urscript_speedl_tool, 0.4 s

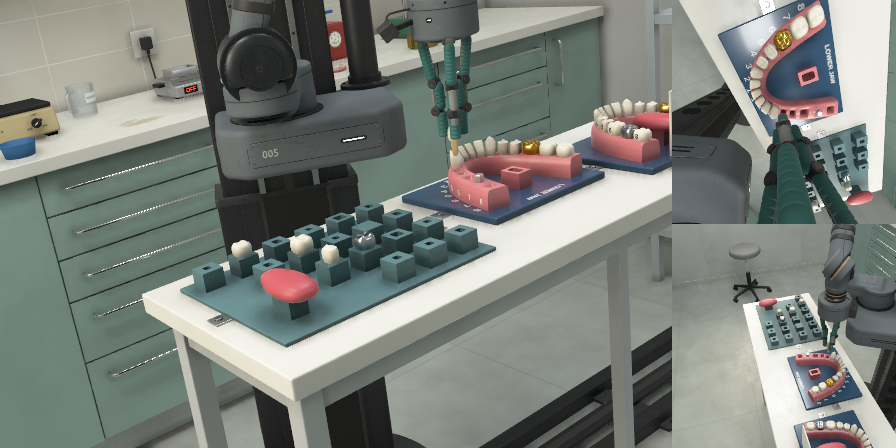R 134 313 1283, -1 100 0, 87 1 -50, 17. Base. Camera 390, -5 32 94, 99 14 0

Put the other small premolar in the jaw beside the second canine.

speedl(in_tool([-0.001, 0.002, 0.081, 0.00, 0.00, 0.00]), a=5)
rq_move(231)
set_base([0.000, 0.000, 0.000])
